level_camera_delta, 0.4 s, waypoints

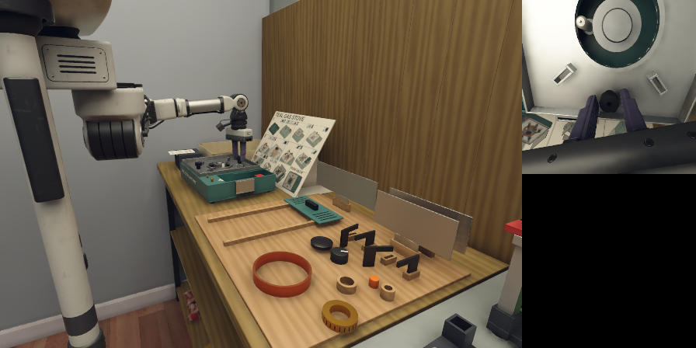R -89 277 1147, 0 100 -1, -75 1 66, 31. Base. Camera 1217, 0 29 96, 100 -1 0

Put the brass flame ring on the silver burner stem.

R503479490500501500539 B500500500
